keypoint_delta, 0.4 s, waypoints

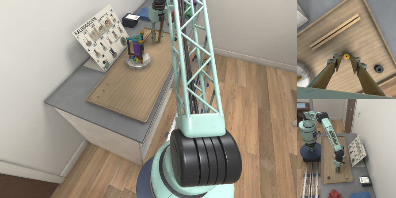R 71 678 1083, 0 100 0, 89 0 47, 40. Base. Camera 718, 0 82 58, 100 0 0

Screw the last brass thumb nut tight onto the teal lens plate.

R500507500500500501500500501 B500500500
